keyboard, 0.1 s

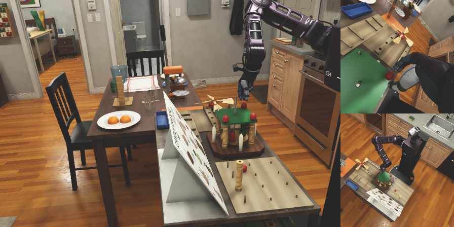R 292 424 1083, 1 97 -25, -9 25 96, 34, tips 13 16 104, 20 62 105, 5 63 105, -9 34 55, -18 33 50. Base. Camera 617, -2 40 91, 100 5 0

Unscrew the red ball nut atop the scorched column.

> f4
